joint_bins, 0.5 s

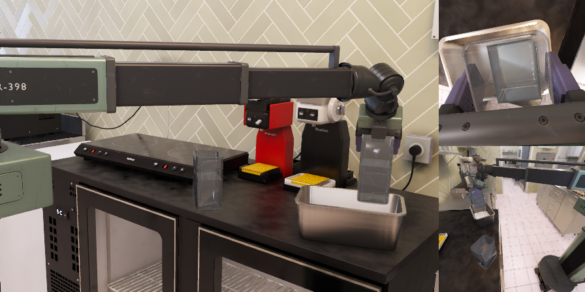R joints 30 229 218 25 -72 -57, 868 -390 242, 46 19 -87, 39 -92 0, 74. Torso joints 851. Base. Camera -278 -850 478, 75 63 -21, 65 -76 2

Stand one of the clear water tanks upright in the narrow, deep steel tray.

128 129 129 126 127 129 193 88 128 128 128
